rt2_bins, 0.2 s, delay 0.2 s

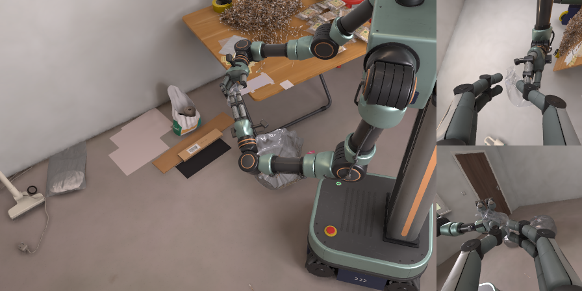R 558 -33 769, -5 100 -3, 94 4 -35, 0, tips 0 -9 145, 12 4 144, -12 4 144. L 523 12 795, 42 -82 38, 3 -41 -91, 22, tips 0 20 146, 12 -19 147, -12 -19 147. Camera 146 1086 1853, 27 -61 -75, -95 -29 -10

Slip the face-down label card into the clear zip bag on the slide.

0 128 128 128 128 128 128 255 128 128 128 128 128 128 128 128 128 128 128 128 128 128 128 248 128 120 128 128 135 128 128 135 128
